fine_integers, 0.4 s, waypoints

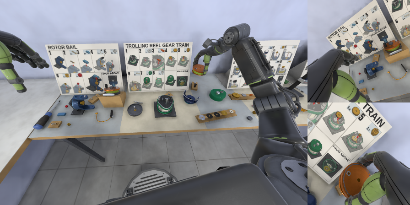R 573 -401 173, 0 0 -100, 100 4 0, 81, tips 15 -1 125, 24 94 126, 6 95 125, -10 42 56, -22 41 51. L 417 262 328, 0 0 -100, -100 0 0, 96, tips 15 12 123, 21 -106 124, 4 -106 125, -13 -107 122, -28 -104 102. Base. Camera 99 -16 496, 64 -15 -76, -22 -98 0
57259,-40136,17333,-21763,-22608,36,8091,1522,-113,12517,2427,9421,12553,588,9534,12519,-994,4215,5610,-2162,4143,5125,41709,26166,32811,22209,-22181,-37,9600,1509,1200,12309,2108,-10567,12423,400,-10621,12530,-1252,-10690,12154,-2812,-10438,10221,0,0,0

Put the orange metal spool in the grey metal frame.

57213,-40064,17445,-21767,-22606,18,6626,1612,3199,12484,2286,7757,12599,591,7771,12343,-1045,4170,5655,-2092,4057,5192,41645,26305,32807,22219,-22185,-40,9600,1509,1198,12309,2108,-10564,12424,400,-10619,12530,-1252,-10690,12154,-2812,-10438,10222,1053,6226,3
